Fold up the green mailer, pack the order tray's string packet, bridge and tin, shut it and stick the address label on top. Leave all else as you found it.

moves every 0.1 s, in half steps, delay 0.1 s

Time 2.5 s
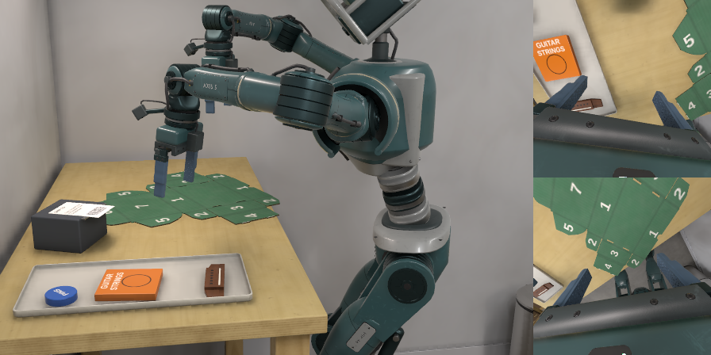C516 R471564641500600499529501596110e512522703 L454590555484599504536502593110e516537500

L456518520506522534500e508534488
L454512528506526538500e504542490
L452504538508528544500e506544490
L450492548508532548500e504542492
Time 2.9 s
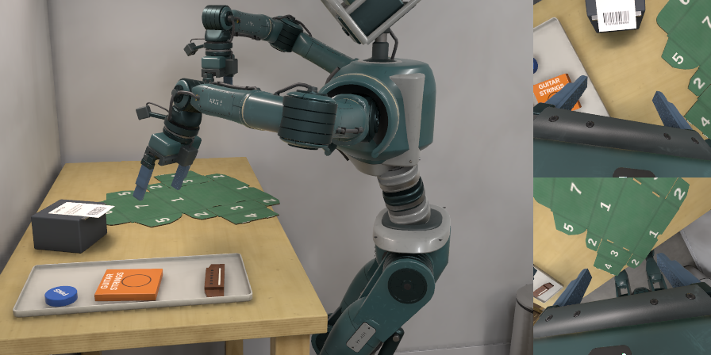C516 R471564641500600499529501596110e512522703 L443593560459590513550510586110e517544498

L450478558508536554500e502546494
L453462568508540560500e500546496
L459442578506542566500e496540500
L467422584503544570500e492534500
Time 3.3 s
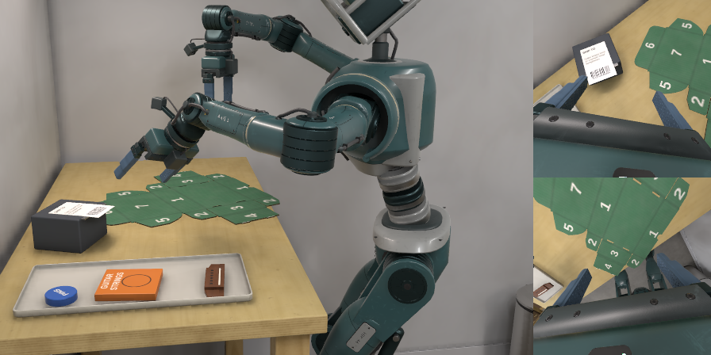C516 R471564641500600499529501596110e512522703 L433586573432565534564531570110e518554497

L481406586503548574500e492528502
L497392586501548580500e490520502
L517386584497548584500e488518504
L541384584493552586500e486510504
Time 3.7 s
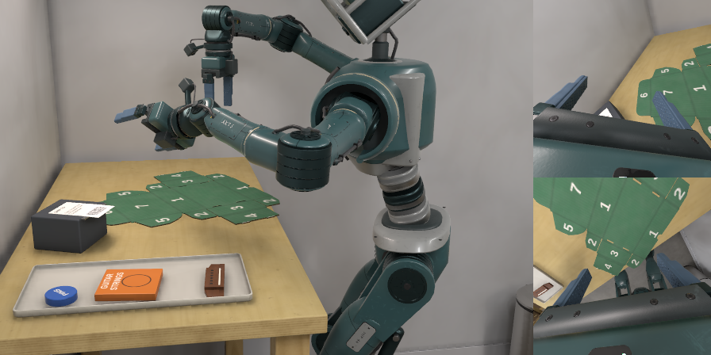C516 R471564641500600499529501596110e512522703 L430565592424521561556568548110e516561497

L567398583487554586500e486506504
L589418579483554588500
L607446573481556586500
L622474565475560584500
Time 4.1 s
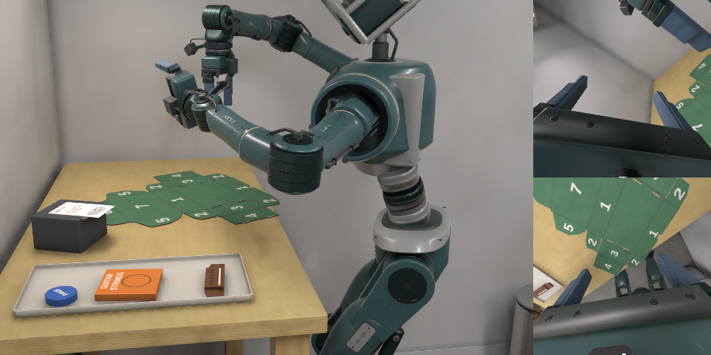C516 R471564641500600499529501596110e512522703 L447545610453487587514596522110e513562499

L628504555469560582500
L628534543465560580500
L622558529463560578500e472500516
L610574513461560576500e472492514
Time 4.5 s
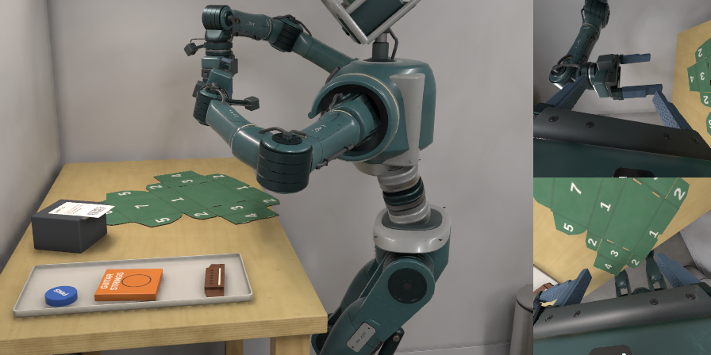C516 R471564641500600499529501596110e512522703 L475548621504497600459591505110e508563501

L596584499461560574500e468488518
L580590487461560572500e464488522
L562590476461558568500e462482524
L544584466460558566500e460478526
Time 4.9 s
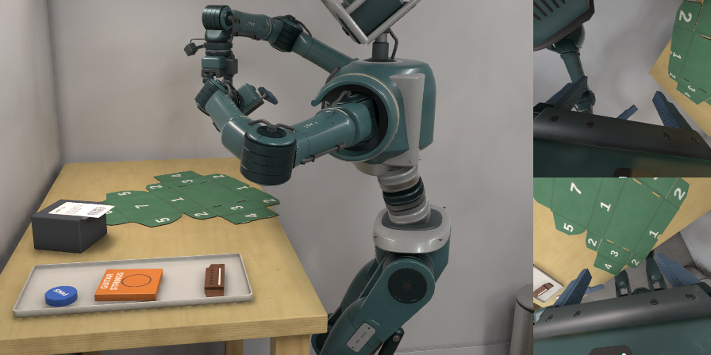C516 R471564641500600499529501596110e512522703 L494566621537537585418557511110e502560505

Re500498500 L526576458460556564500e462474530
L508568454462552558500e466472528
L492558450462548554500e470466528
L480544448462544552500e474464526
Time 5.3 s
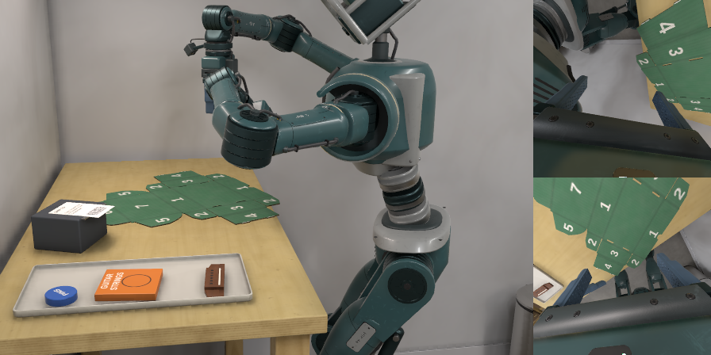C516 R471564641500600499529501596110e512522703 L499583612538577551409522536110e494555511

L470532448462540548500e476464528
L464522450464534542500e482464524
L462512454466528538500e486464522
L462504458468524534500e488468520
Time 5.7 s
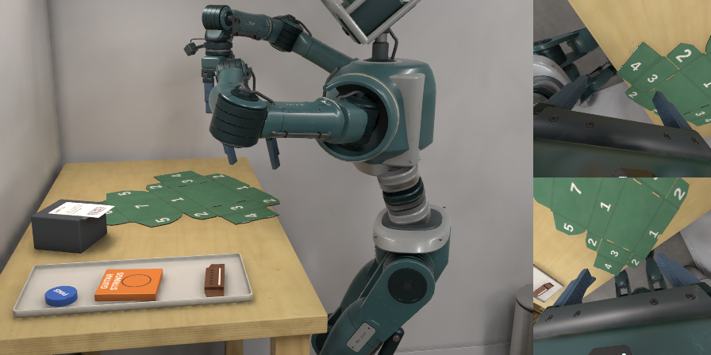C516 R471564641500600499529501596110e513522703 L492590600517597517418504557110e489547516

L464498462472520528500e492472516
L468494468476516524500e496474514
L474492474480512520500e496480512
L480492480484510514500e496486512
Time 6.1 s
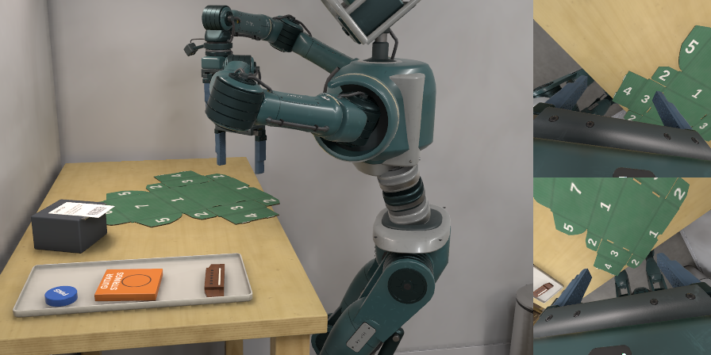C516 R471564641500600499529501596110e512522703 L485589592497600496427501568110e487541520

L486492488490506510500e498488506
L492496494494502506500e498494504
Le500494502
hold
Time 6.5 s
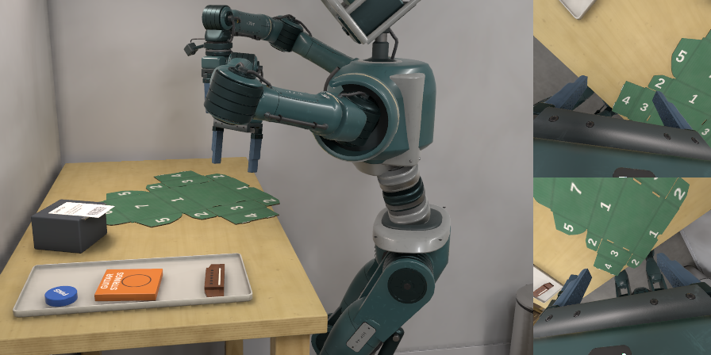C516 R471564641500600499529501596110e512522703 L482588590491599489429501571110e487538521

L500500500
hold
R496506504 L494500502500504500460
R478538530500492504500 L468506512500514500460
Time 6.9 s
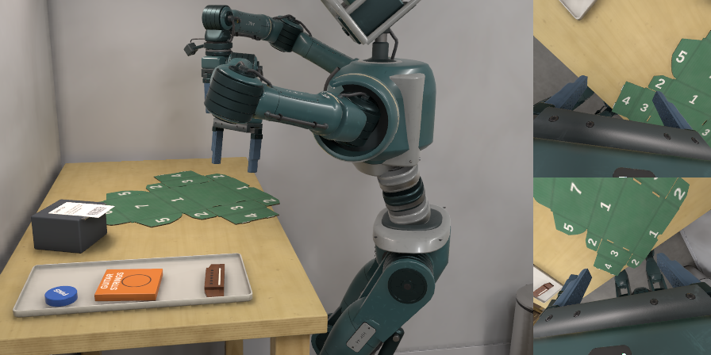C516 R471564641500600499529501596110e513522703 L482588590491599489429502571110e487538521

R460574558502486506500 L440510522500526500460
R451590570502484508500 L426514527500532500460
R449588570502484508500 L424514527500532500460
R451586570502484508500 L426512525500532500460
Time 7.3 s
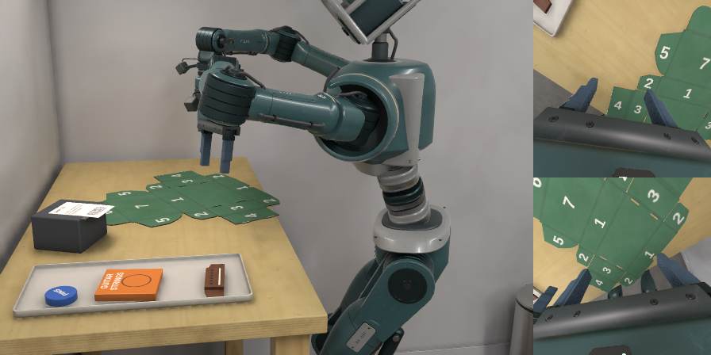C516 R462580654495600500519501598110e512530711 L469590595489599491445502583074e484540525

R449588570502484508500 L426512527500532500460
R449590568502484510500 L426514529502532500460e482504528
R454590564502484510500 L424514527502532500460e482502530
R466598548502488506500 L426512525500532500460
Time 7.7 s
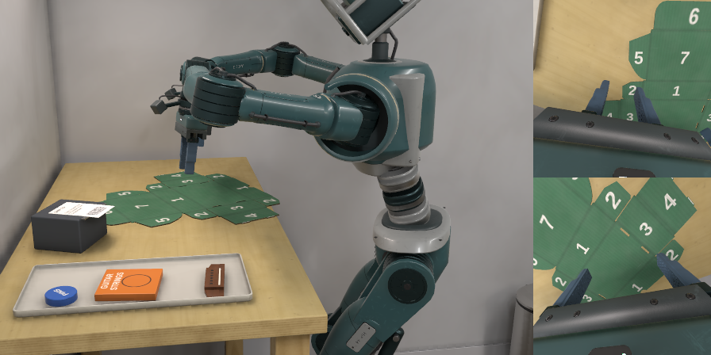C516 R451600669489599500507501600110e512542719 L452593601487599494466501594038e479542531

R480602528502494504500 L426514525500534502466
R492566512 L428518527500534502500
R498520504 L434522526500532500500
L454540518502522500500
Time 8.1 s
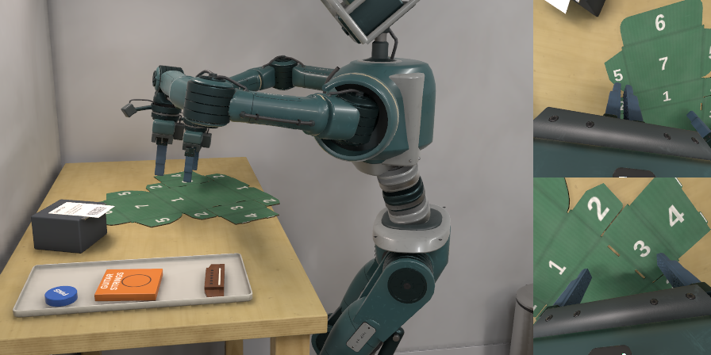C516 R447617674486599501503500600110e512552721 L436596606486599497491502600002e475544539

L476556508
L490542502500502502500
L498514502
hold
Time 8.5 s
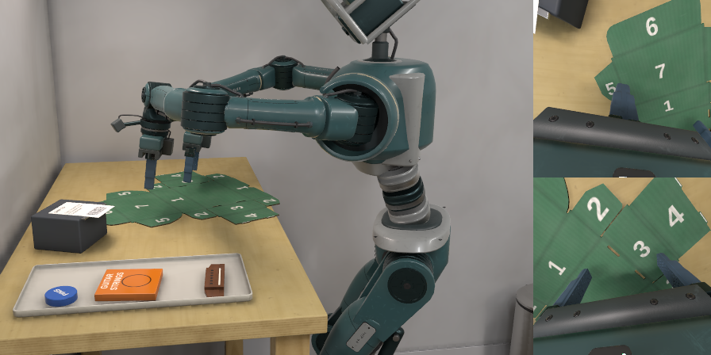C516 R447617674486599501503500600110e512552721 L431605608485599498498501600000e472548542

hold
hold
hold
R494516504498500500500
R488532508
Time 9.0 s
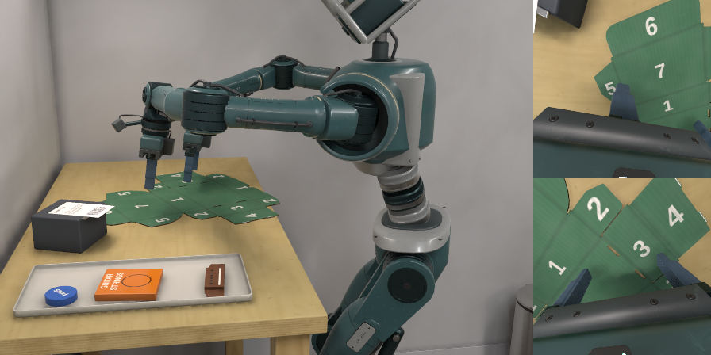C516 R447617674486599501503500600110e512552721 L431605608485599499498501600000e472548542

R492532508
R498524502
R500518500
R500516500
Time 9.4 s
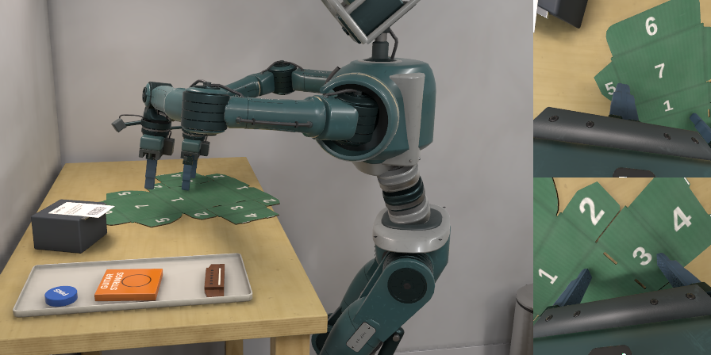C516 R445623675486599500503500600110e512555721 L431605608485599499498501600000e472548542

R500512500
hold
hold
R500518500
R502522502500502498500
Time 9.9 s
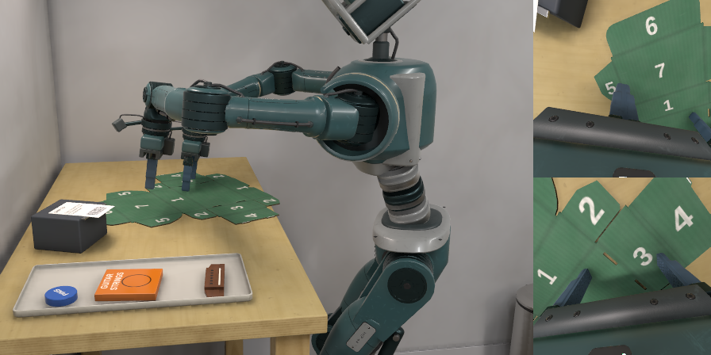C516 R445623675486599500503501600110e512556721 L431605608485599499498501600000e472548542

R508522504500512498500e500502500
R516522506500522498500e504498506
R524524510500528498500
R528524510500530498500
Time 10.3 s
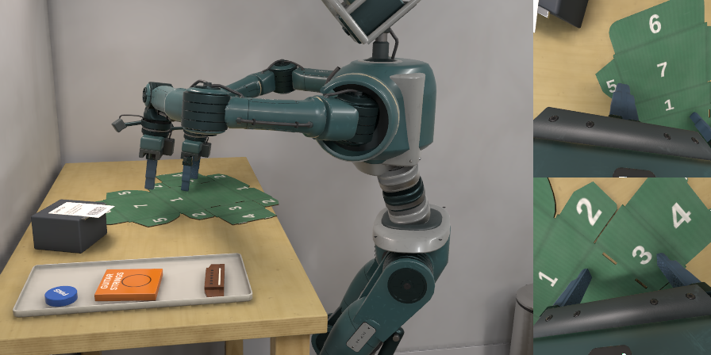C516 R446623676485599501512501599110e512554721 L431605608485599499498501600000e472548542

R530524510500532496500
R532524508500530496500
R532524508498530496500
R532524508498530494500
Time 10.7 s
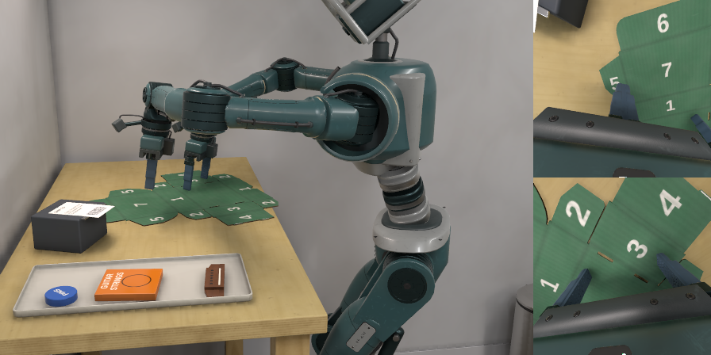C516 R451623677484599505532501595110e514553723 L431605608485599499498501600000e472548542

R532524506498532494500
R534524504498532496500
R534524502498530496500
R532524500498530496500
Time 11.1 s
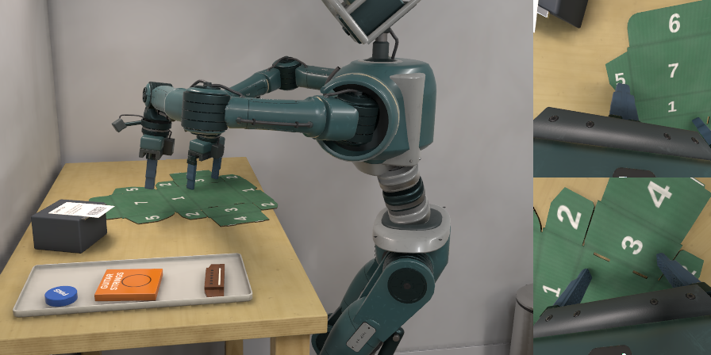C516 R455623678486599507551501586110e515553725 L431605608485599499498501600000e472548542

R534524500498530496500
R534524498498530496500 L498504502
R534524498498530496500 L494522506500498498500
R534524496496530496500 L490540510
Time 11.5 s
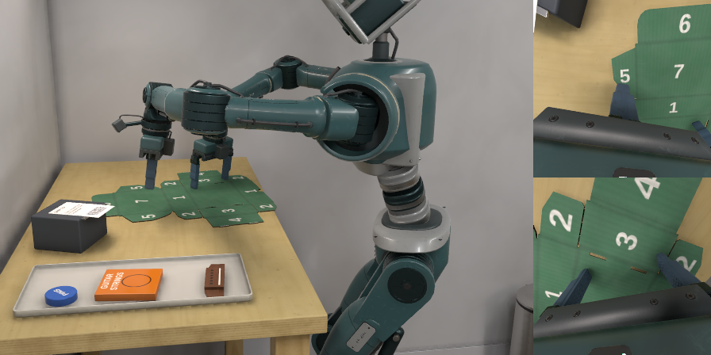C516 R460623678488599510567501574110e516552726 L431606608485599499498501600000e472548542

R534524496496532496500 L492530506
R534524494498530496500 L498510502
R526524494498520498500 L500500502
hold
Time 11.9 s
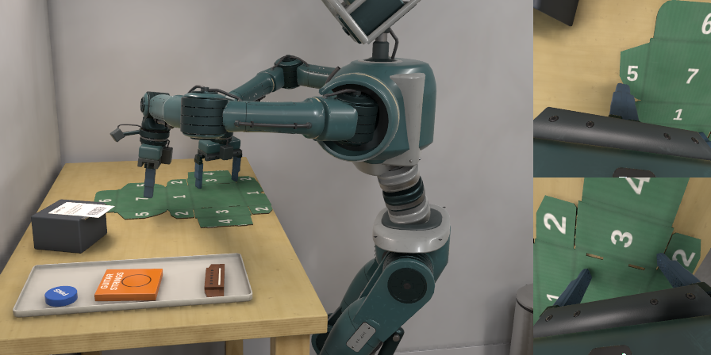C516 R465623677490599512580501560110e517552727 L430611609486599498497501600000e471551544

hold
hold
R512522496496512496500
R516522494496522496500e498504498
R516522492498526498500
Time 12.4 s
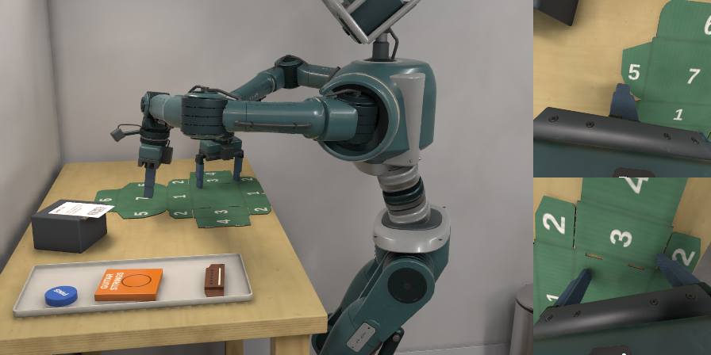C516 R466623677491599512582500557110e517552727 L430611609486599499497501600000e471551544

R516522490498524498500
R516522490498524498500
R516522490498526498500 L498502500500498500500
R516522488498526498500
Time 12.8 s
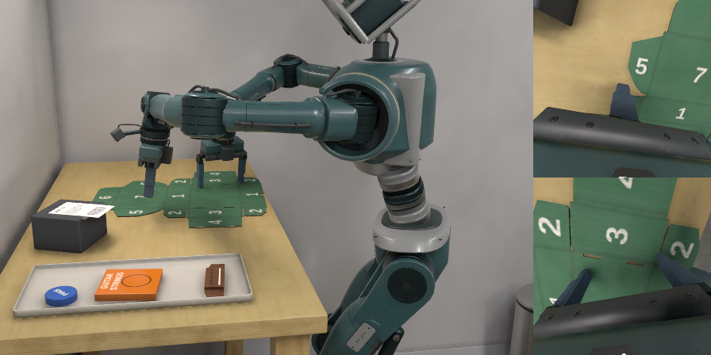C516 R468623675493599513590500543110e516551726 L430611609486599498497501600000e471551544

R516522486498526498500 L498502500
R514522486498526498500
R514522488498524498500
R510522490498516498500
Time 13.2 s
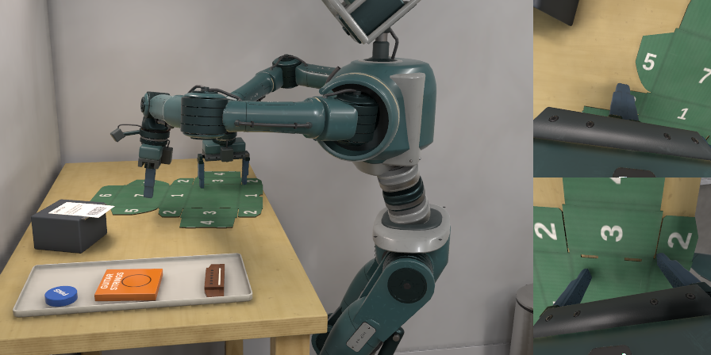C516 R470623673496599514596500527110e515551725 L430611609486599498496501600000e471551544

hold
R506522496
hold
R506522496498504498500
R506522492498514498500 L498502500498500500500
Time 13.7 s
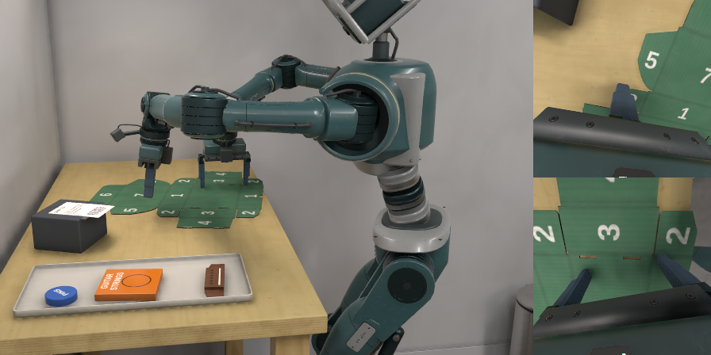C516 R470623673497599514598500521110e515551724 L430611609486599498496501600000e471551544

R506522488498524498500
R506522484500528500500 L496502502
R506522484500526500500
R504522488498518500500 L498502500
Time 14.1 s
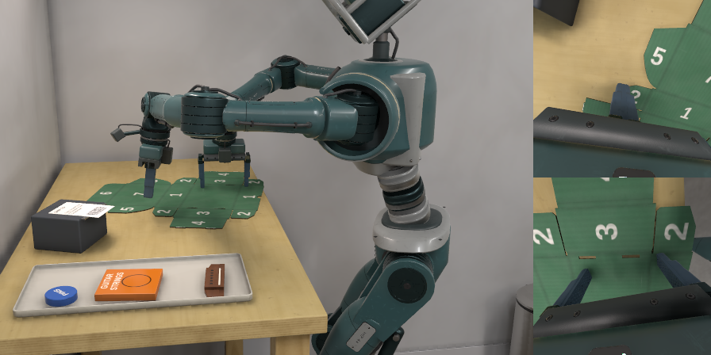C516 R471623671498599514600500509110e514552723 L430611610486599497496502600000e471551545

hold
hold
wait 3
L498504500
hold
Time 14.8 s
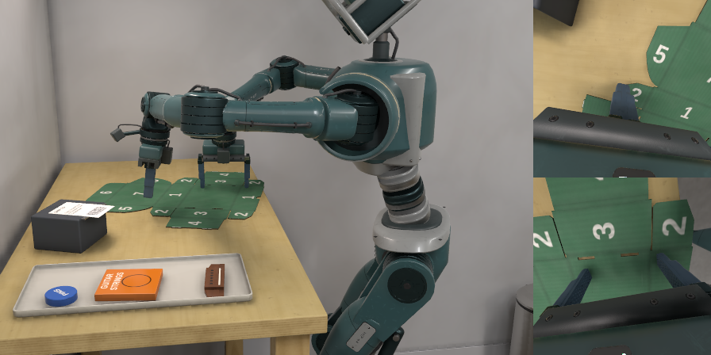C516 R471623670499599514600500503110e513552722 L430611610486599498496502600000e471551545

hold
hold
R502500498498502500500 L518520488500492500500
R498480500500496500500 L534538478502484502500
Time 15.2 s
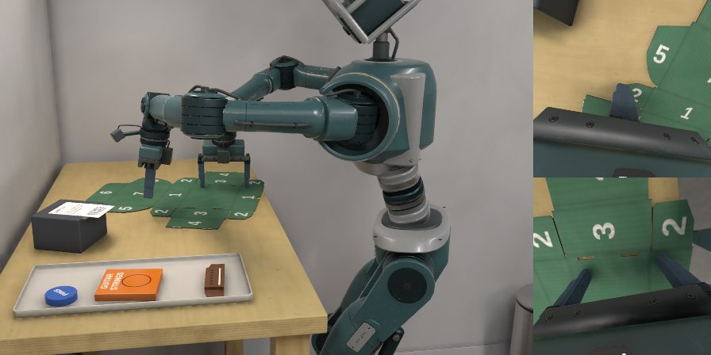C516 R471623670499599514600500503110e513552722 L430612609485599498495502600000e471551545

R488478508500472500500 L526544484502488502500
R484490512500448500500 L512540498e500506500
R480500516500438500500e508496510 L502534504e496506508
R478500516500438500500e508492510 L498522502
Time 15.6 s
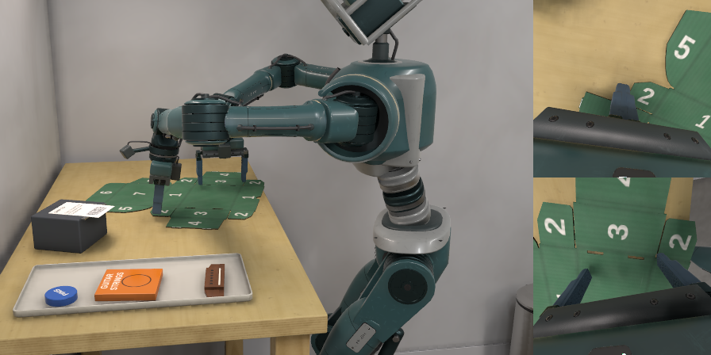C516 R468621672496599513596500530110e514551723 L435621607485599497488501599000e472553541

R478500514500438500500 L500512498
R480502514500436500500
R480502514498436500500
R480502514498436500500
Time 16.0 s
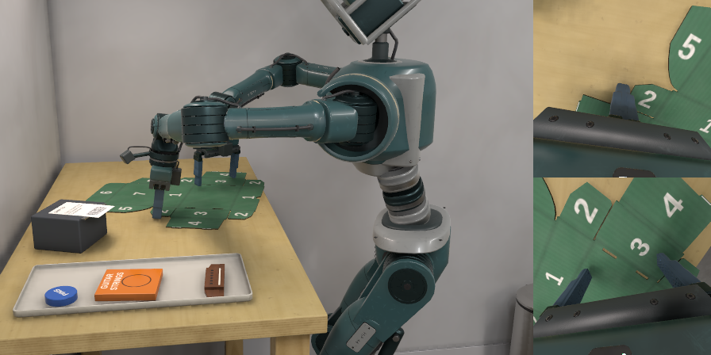C516 R463620675490599510571500571110e516550726 L434623607485599497488501599000e472555541

R480502514500436500500
R482502512502440500500
R490510506500464500500
R498518502500488500500
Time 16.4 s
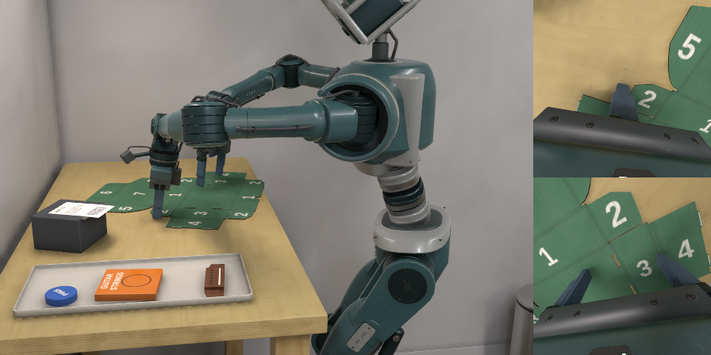C516 R459621678487599504533500594110e518551729 L435623607485599497488501599000e472555541

R500522500
R500520500
R500516500
L498502502
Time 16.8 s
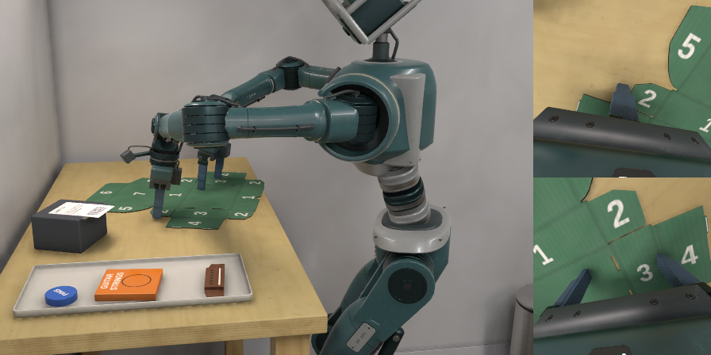C516 R459623678486599504531501595110e518553729 L435623607485599497488501599000e472555541

hold
hold
L498504500
L498506500
hold
